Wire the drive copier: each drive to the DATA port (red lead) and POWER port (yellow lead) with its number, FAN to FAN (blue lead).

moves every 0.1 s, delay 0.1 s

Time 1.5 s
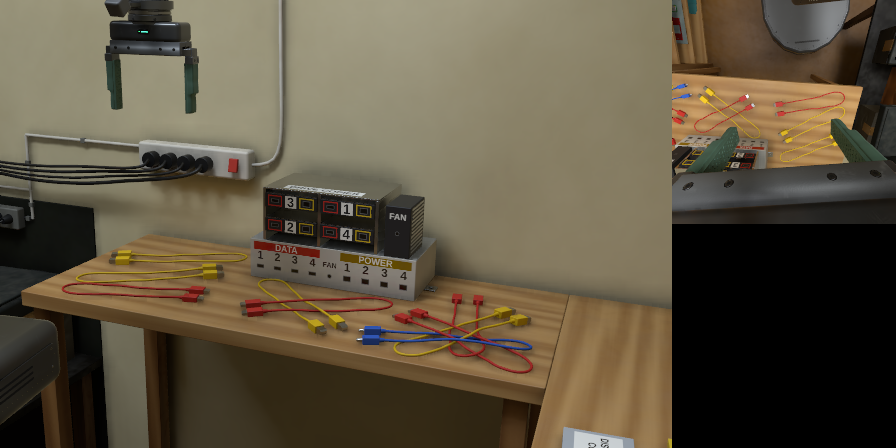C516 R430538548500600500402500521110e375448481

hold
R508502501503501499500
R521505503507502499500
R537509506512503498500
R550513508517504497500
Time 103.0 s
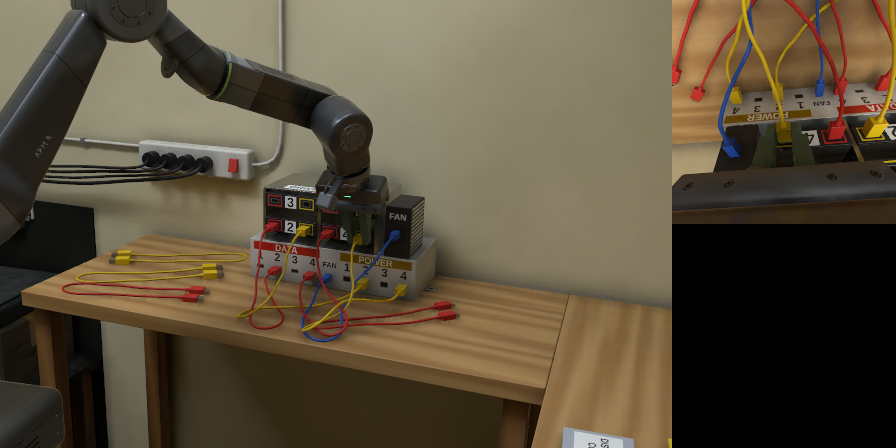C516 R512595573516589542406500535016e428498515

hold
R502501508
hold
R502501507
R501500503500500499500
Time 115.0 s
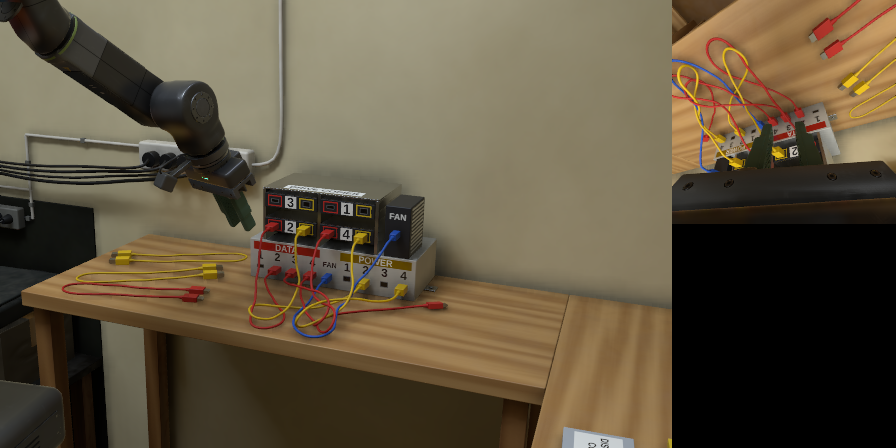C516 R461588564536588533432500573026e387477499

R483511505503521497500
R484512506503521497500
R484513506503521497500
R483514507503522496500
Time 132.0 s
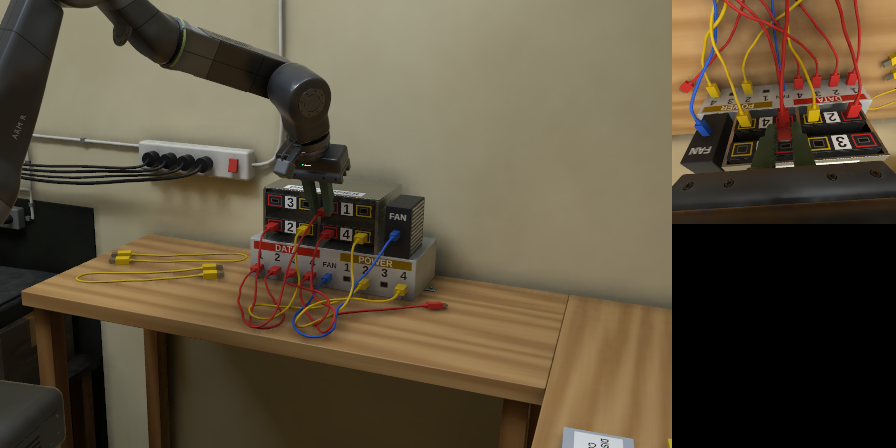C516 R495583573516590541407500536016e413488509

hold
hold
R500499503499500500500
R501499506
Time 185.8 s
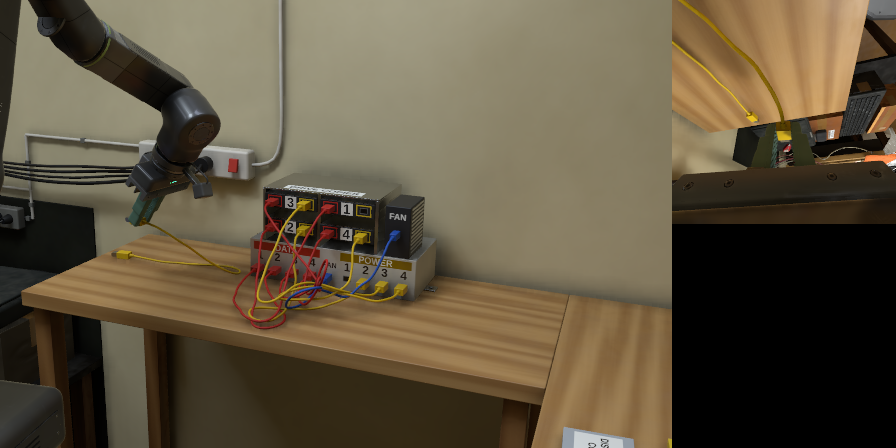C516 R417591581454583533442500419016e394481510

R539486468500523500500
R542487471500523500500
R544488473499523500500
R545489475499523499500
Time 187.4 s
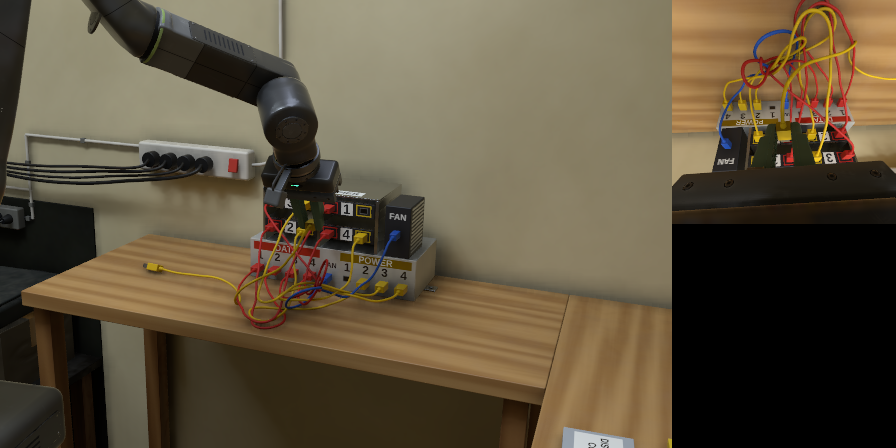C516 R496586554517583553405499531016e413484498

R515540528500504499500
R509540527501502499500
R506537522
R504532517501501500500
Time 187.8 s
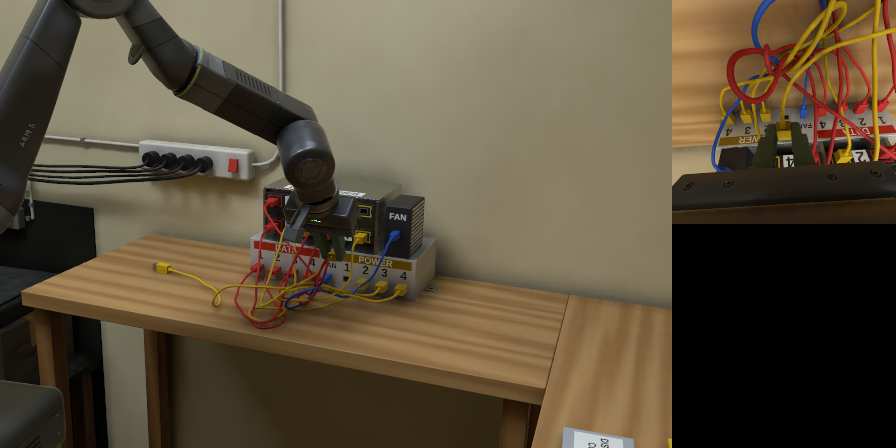C516 R502603565520582553406500535016e424493508

R503528513
R502525510501500499500
R502521508
R501512505
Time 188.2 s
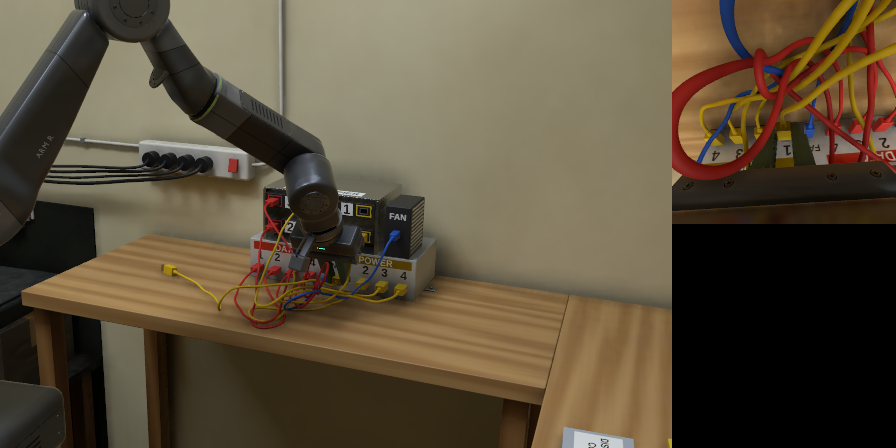C516 R503613569520582554407500536016e429498512

R499503501501500500500
hold
R499499499
hold
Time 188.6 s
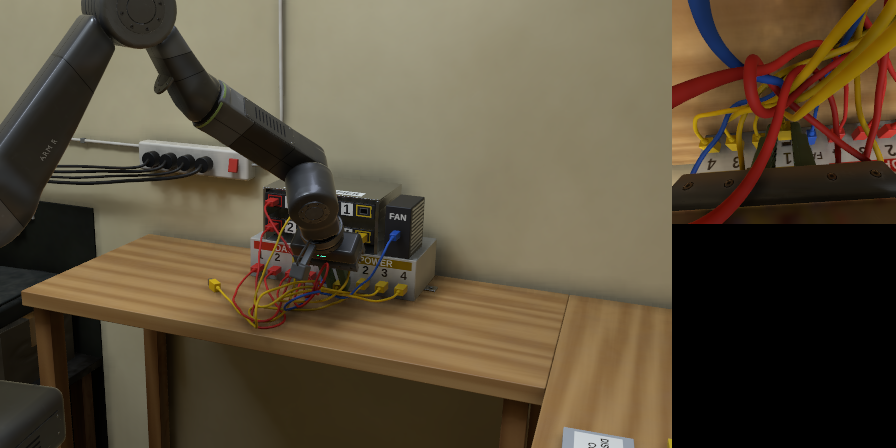C516 R504615570520581554407500536016e431500514

hold
R500499503499500500500
R501499506498500500500
R501499507
R501499506
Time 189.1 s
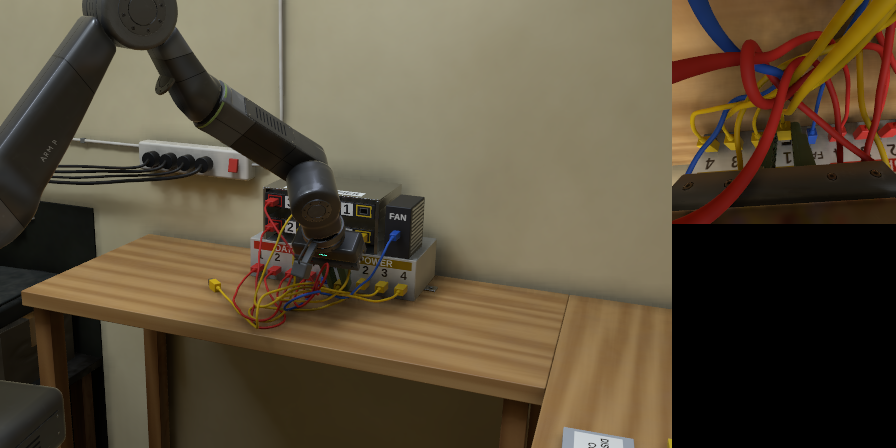C516 R504615571520582553407500536016e431500515

R501499506
R501499505
R501499505
R501499505
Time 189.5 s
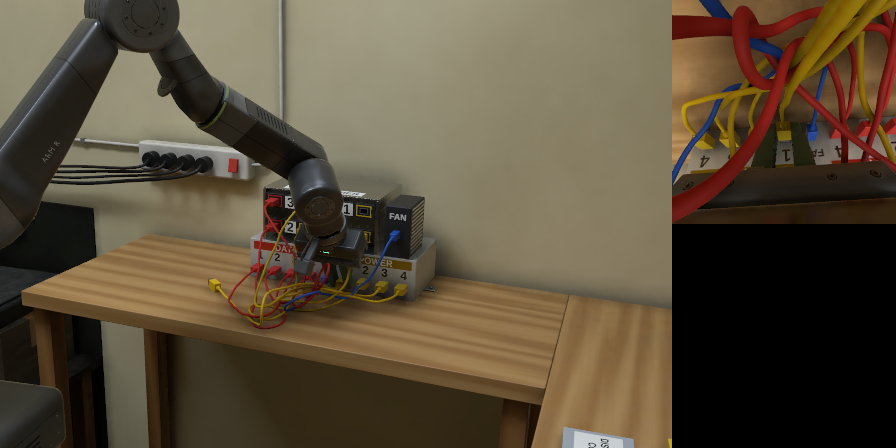C516 R505615573520582553406500535016e431501516

R501499504
hold
hold
R502500507502500499500
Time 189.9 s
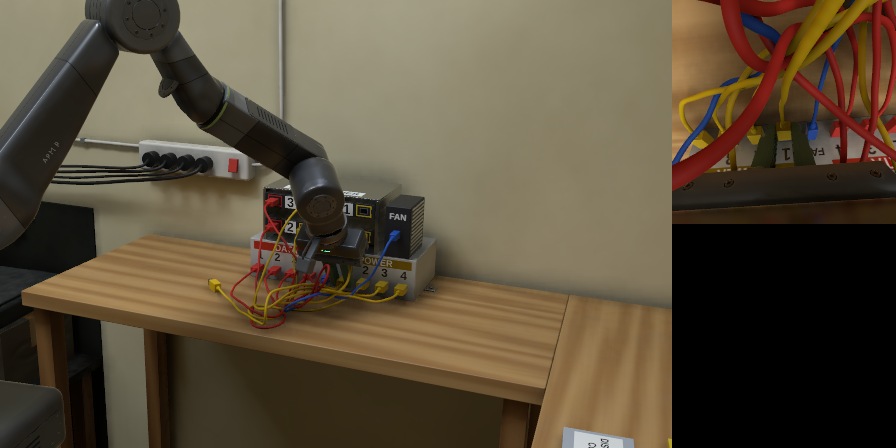C516 R505615574520583553406500535016e431502517

R504501511503500499500
R504502512503500499500
R503502511
R503502510502501499500
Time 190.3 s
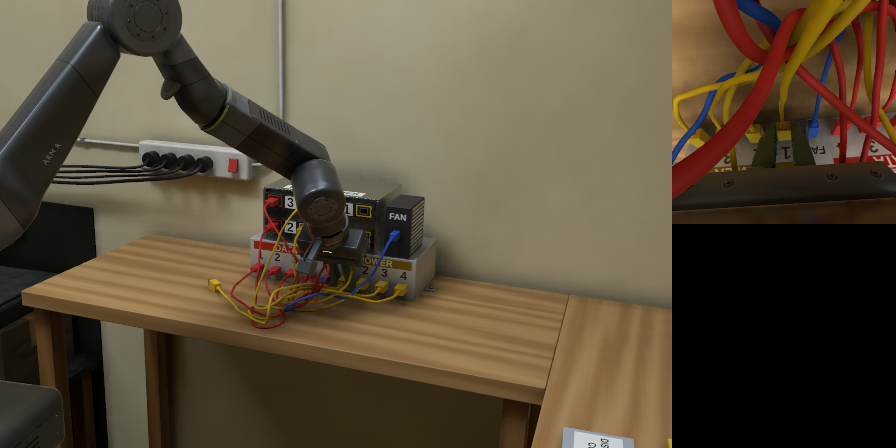C516 R506615576520582554406499535016e432503517

hold
hold
R501500504500500499500
R500499499498500500500
R499499498
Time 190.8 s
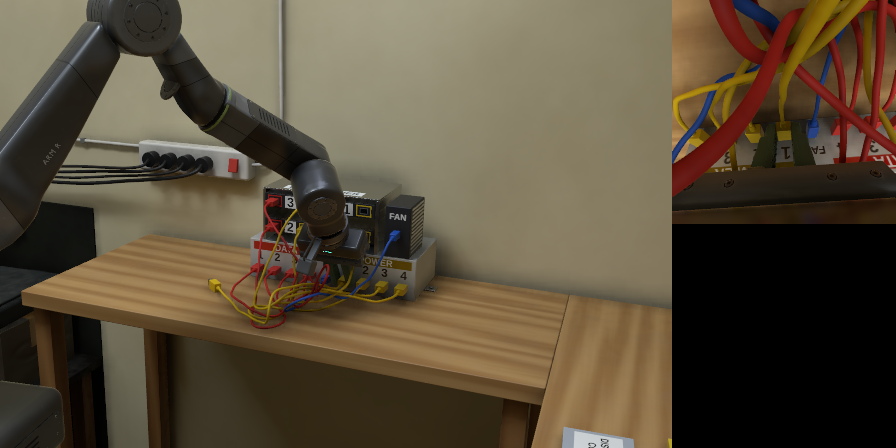C516 R506615576520582554406500535016e432502517

R499499499500500500510
hold
hold
hold
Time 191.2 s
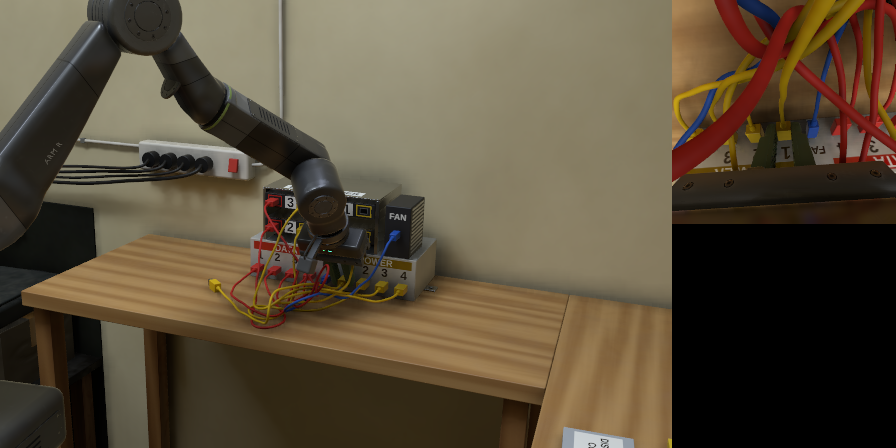C516 R506615576520582553406500535016e432502517

hold
hold
R497487494
R495474487
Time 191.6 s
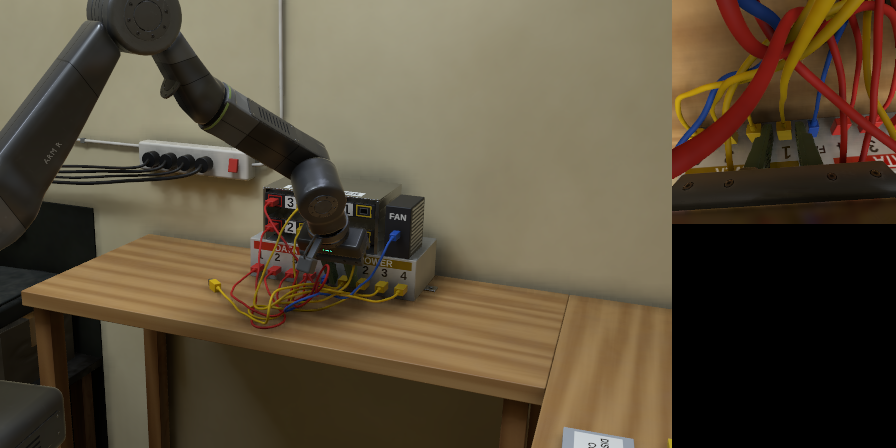C516 R505614575520582553406500535026e431501516

R493460481
R492454477
R492450476
R491451476499500500500
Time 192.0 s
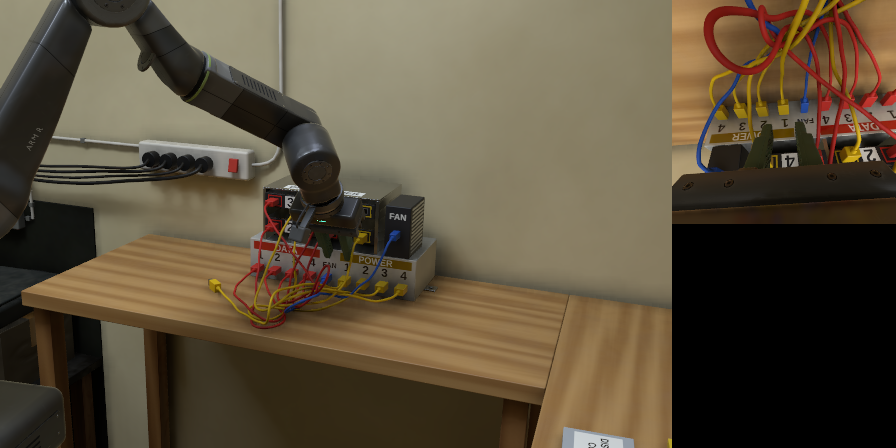C516 R503598567520582553406500535026e424493510

R488452478499498500500
R482454481500495500500
R469464491501488500500
R456476502501481500500
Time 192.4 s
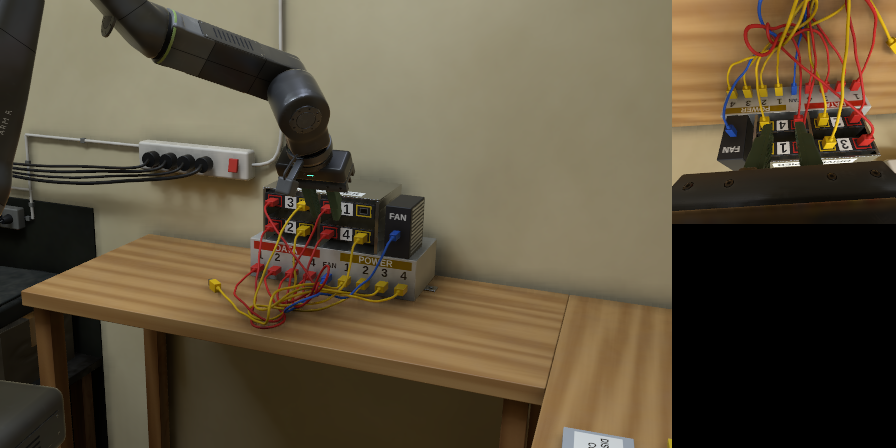C516 R496578559517582554405500530026e412484499

R450488511501476500500
R448496515501474500500
R448500517502474500500
R447501518502475501500
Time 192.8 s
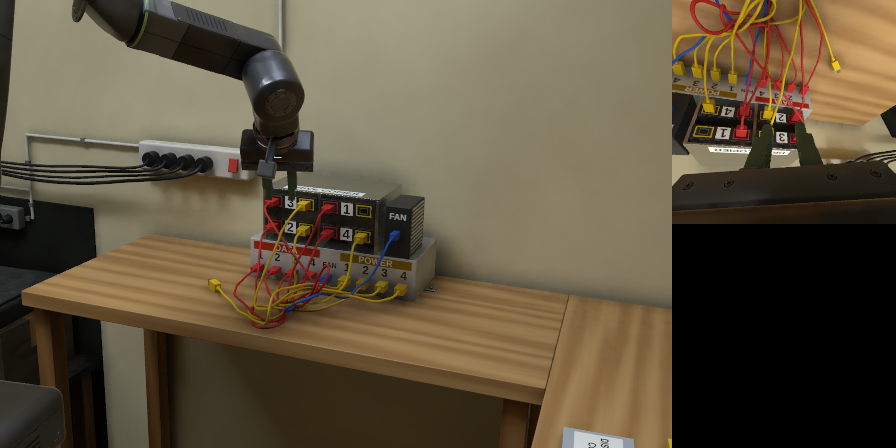C516 R476574565498581558400500496026e403480496

R449504517501475501500
R453510516501477501500
R461520513501481501500
R470528510501485501500
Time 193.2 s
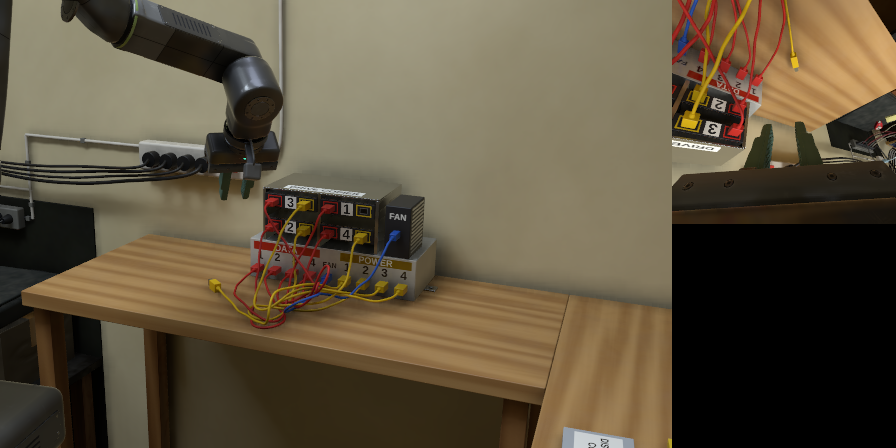C516 R456577573478580555407500463026e400480499

R481533507501490500500
R489535504501494500500
R495535501
R498534501500499500500
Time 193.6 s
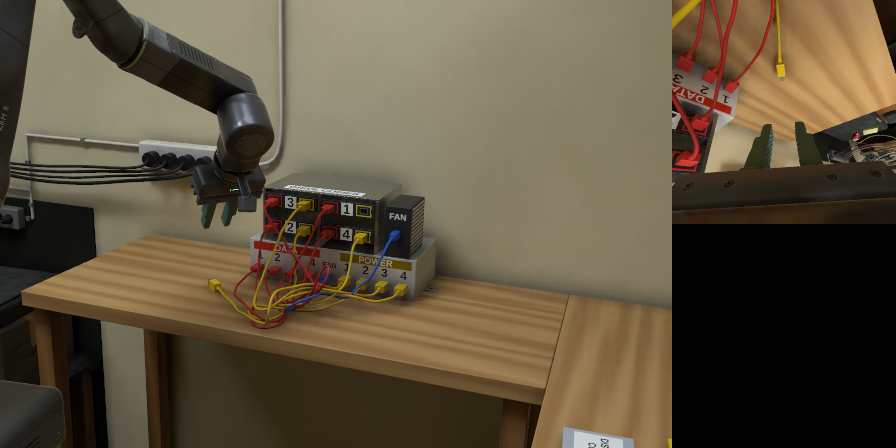C516 R448592576470580553413500450026e405483506

R499533500500499500500
R499532500
R500529500
R500525500
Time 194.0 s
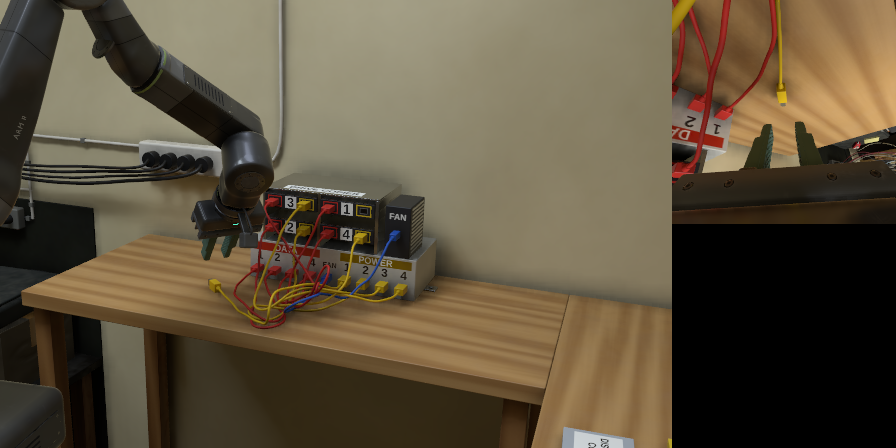C516 R449606576469579552414500450026e412488512

R499515499
hold
hold
hold
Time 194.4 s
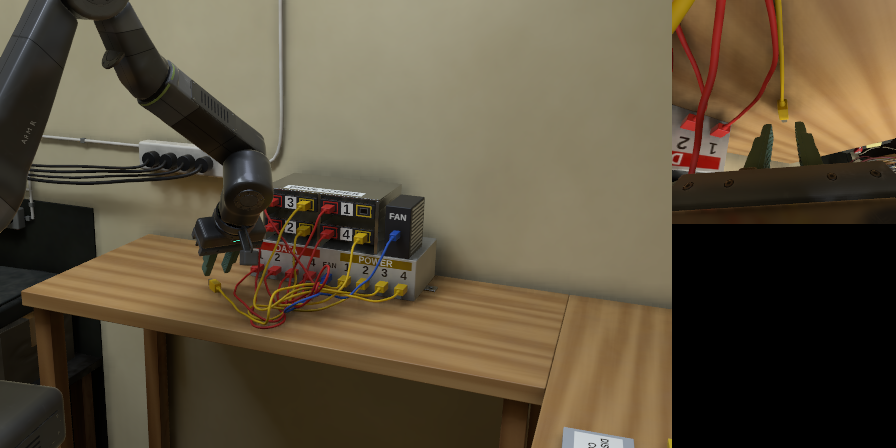C516 R449611576469579553414500450026e416491515

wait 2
R499508500501499501497
R499516500502499501500
R499519500
R499515499
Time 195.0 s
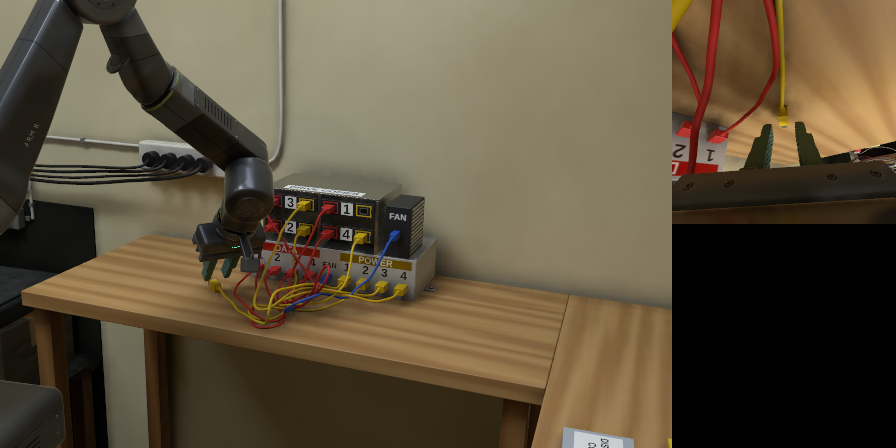C516 R449615576468578553414500449023e419493517

R499509499
hold
hold
R499499499500500500477
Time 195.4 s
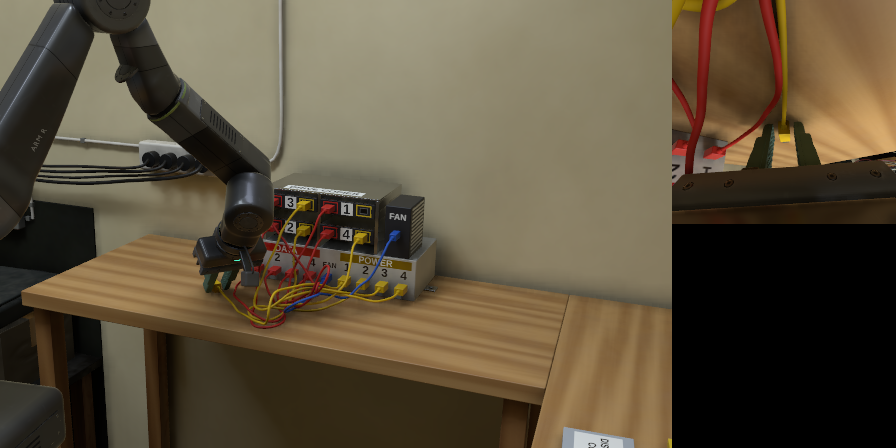C516 R449619576468578554414500449023e421496519

hold
hold
R499499500
hold
hold
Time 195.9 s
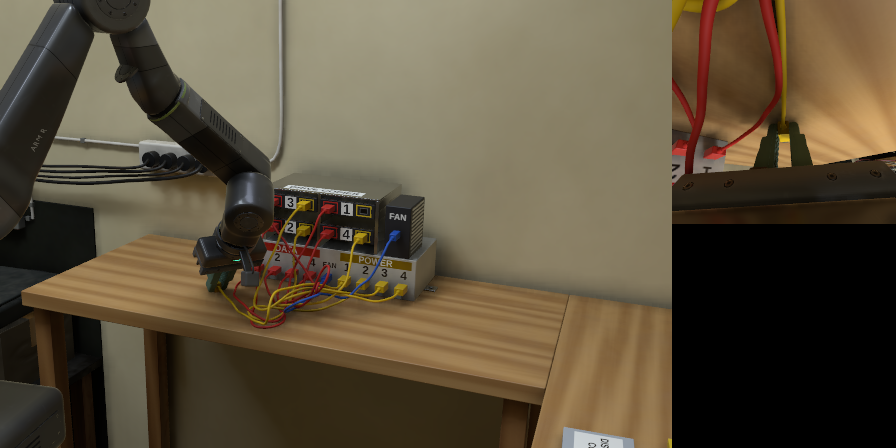C516 R449619577468578554414500449012e421496519

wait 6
R498486499
R498471499
R499456499
R500449499
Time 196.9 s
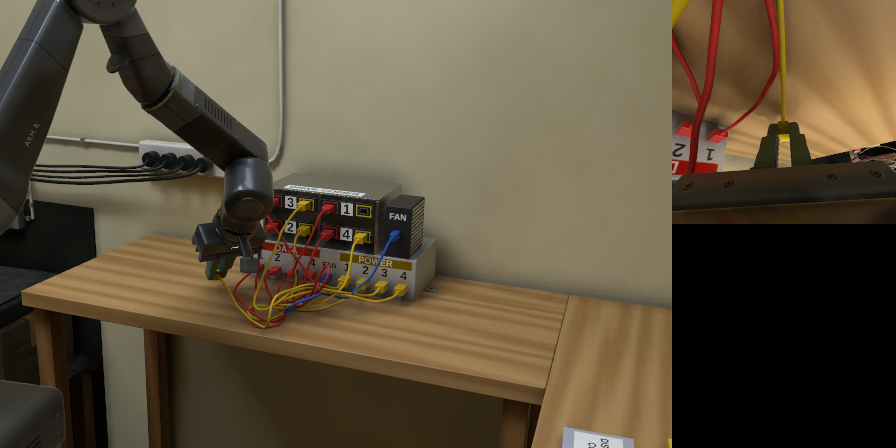C516 R448612576468578554414500449012e418493516

R501446498500501501500
R503447496498502503500
R510451489495506510500
R518458481492510516500
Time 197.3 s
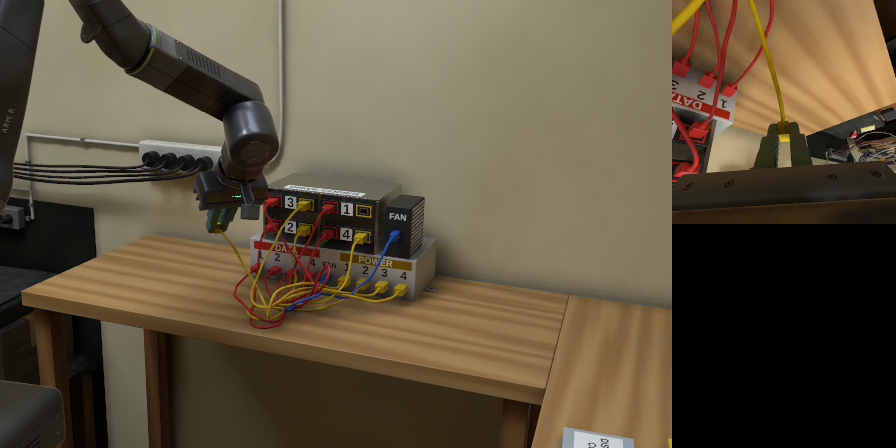C516 R450589575467578553413496451012e407484507

R526472475490513522500
R529484472489515525500
R531493473490516527500
R531497476492516527500
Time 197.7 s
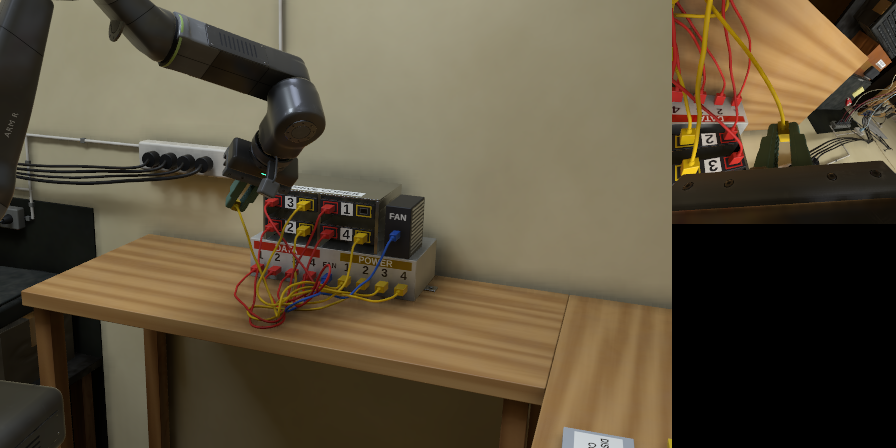C516 R460578564452572551412461472012e413485503

R532499481493516527500
R533498486495516528500
R535498492497516528500
R538498497499516528500
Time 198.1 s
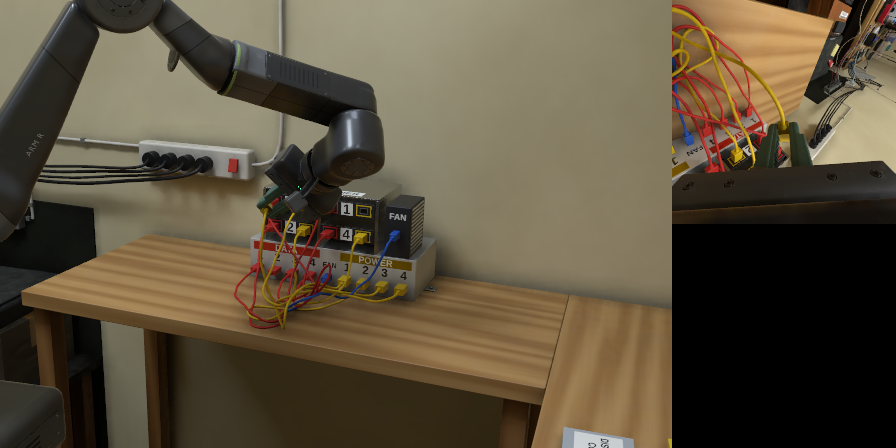C516 R474578556439553559432427495012e431495501

R539497503500516528500
R540497508502516528500
R541498512503516527500
R541501514504516526500
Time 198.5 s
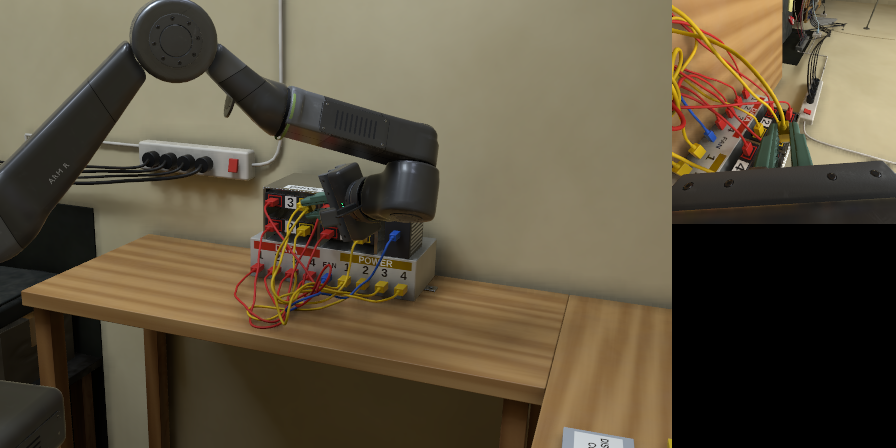C516 R494577558439522577472404505012e452512497

R536505517505514522500
R530510520505511518500
R521513521503508511500
R513514518502504505500
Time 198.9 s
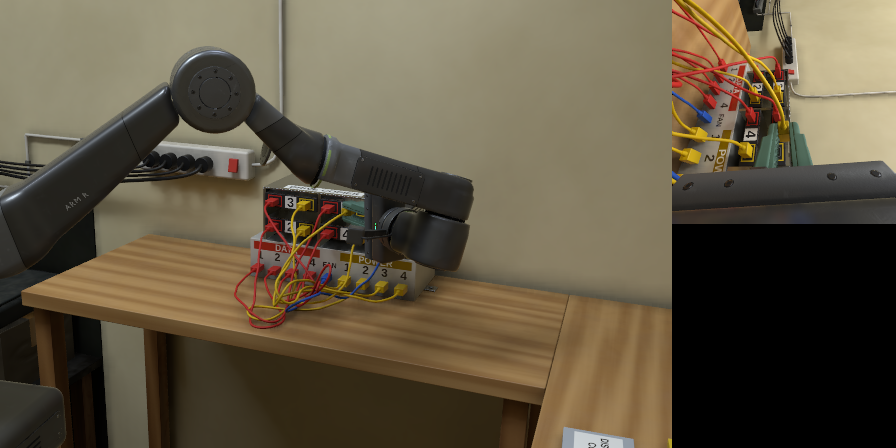C516 R507580564449502586498400501012e460523496

R504508511
R500502504500501500500
R499499500
hold
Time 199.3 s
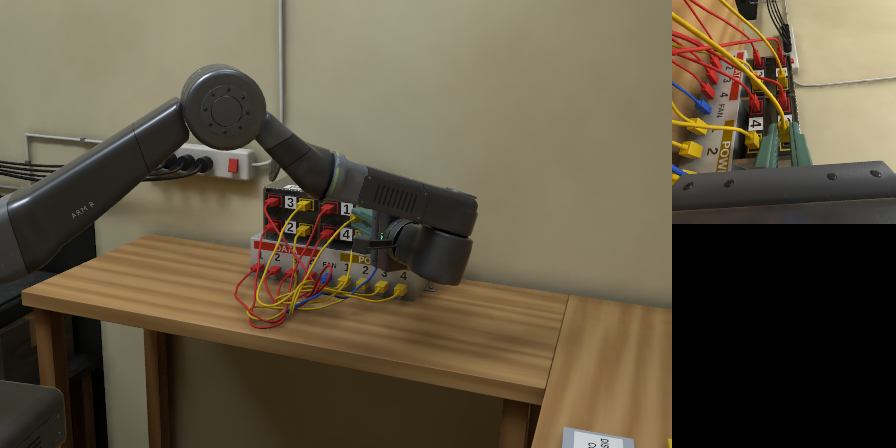C516 R510583568451499587500400499012e463529498

hold
R498498503
R498498507
R499498508
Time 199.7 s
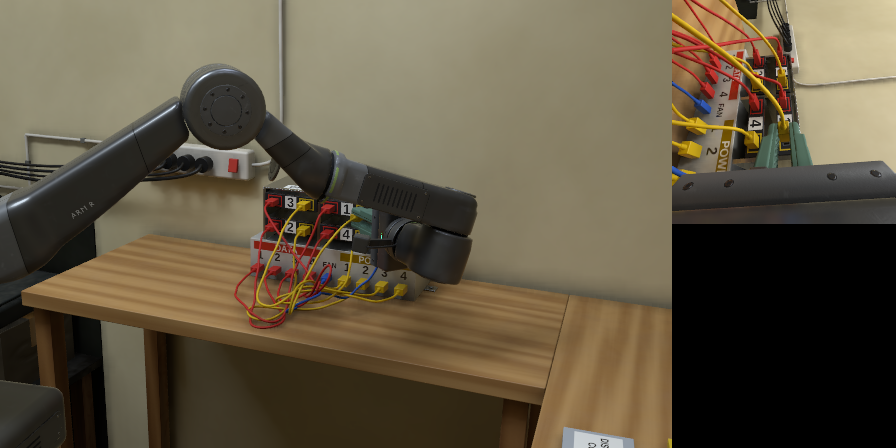C516 R510583569451500587500400500012e463529499

R500499506
R501499505
R501499505
R502499507
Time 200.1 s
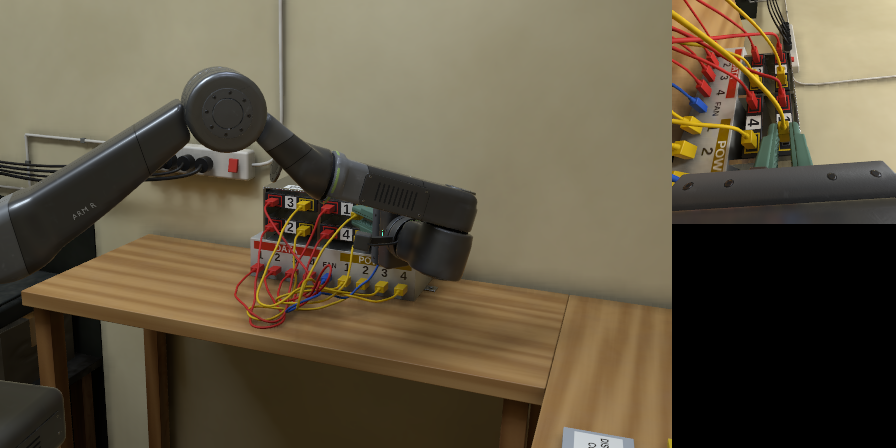C516 R510583570450500587500400500012e463530500

R502499509
hold
hold
R500499504
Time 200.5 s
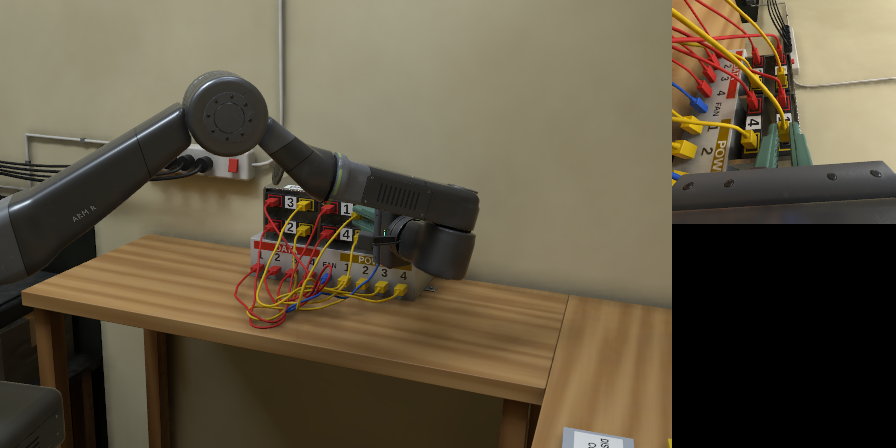C516 R510583570448500586500400500012e464531500

R498499499
R497499494
R496499491
R497498492
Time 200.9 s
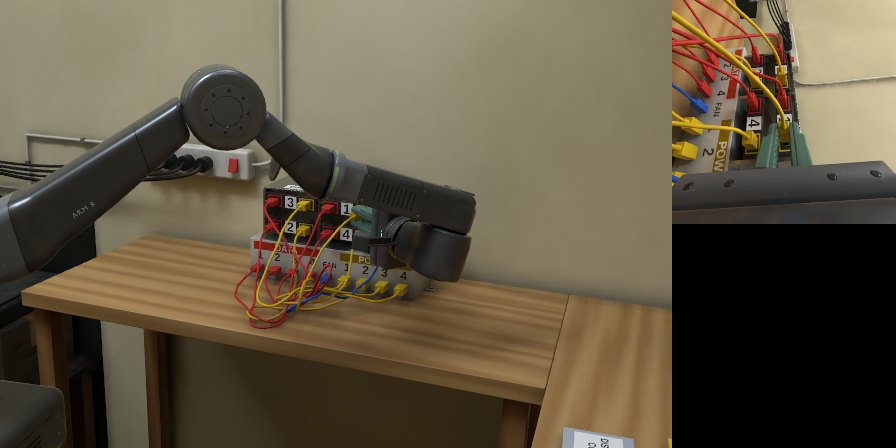C516 R510583570451500587500400500012e463529500

R498499496500499500500
hold
hold
R499499503
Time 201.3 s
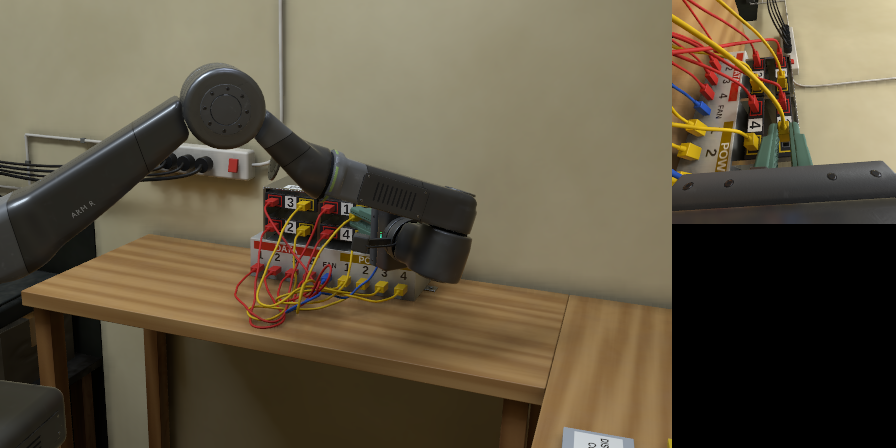C516 R509583568450500587500400500012e463529499

R500499506
R500499507
R501499506
R501498505
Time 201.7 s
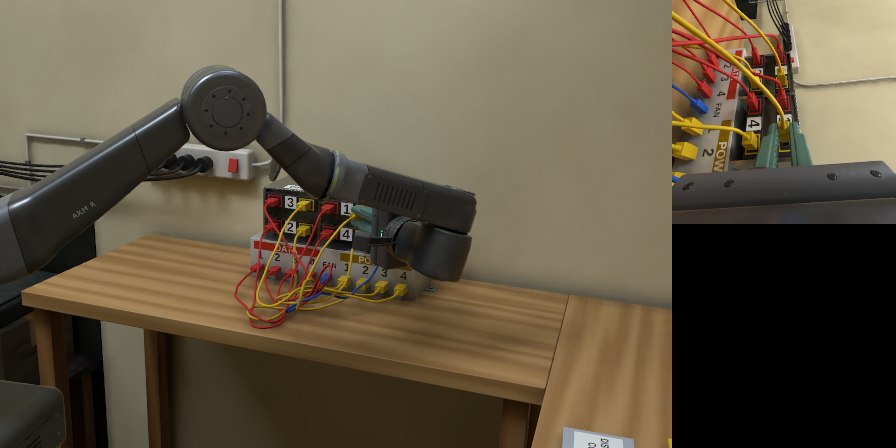C516 R510583570450500587500400500012e463529500

R501499505500501500500
R502499507
R502499508
R502499509
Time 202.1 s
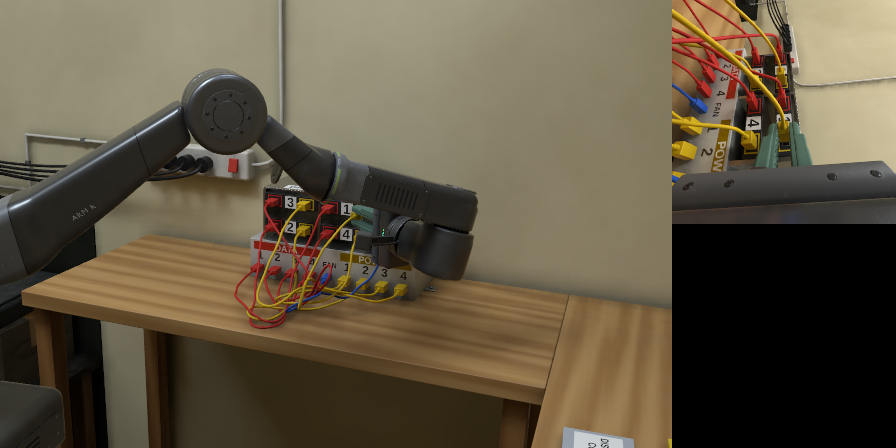C516 R510583571449500586500400500012e463531500

hold
hold
R500499504
R499499499
R497499494
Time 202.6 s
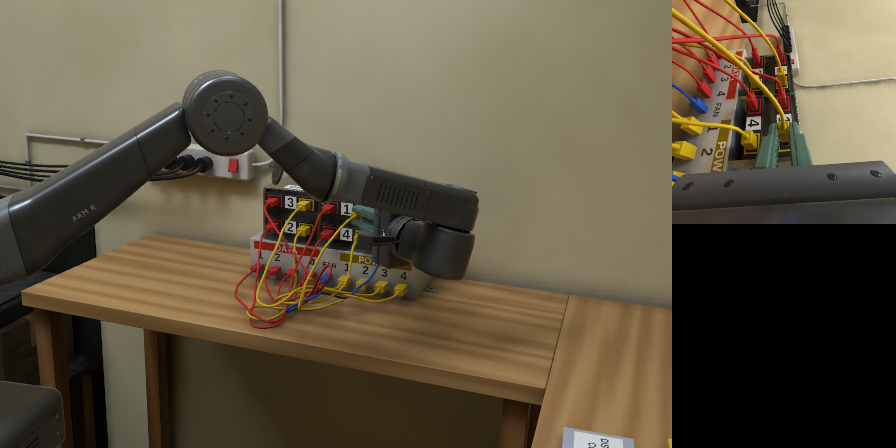C516 R510583571449500586500400500012e463531500

R496499491
R496498492
hold
R499499499
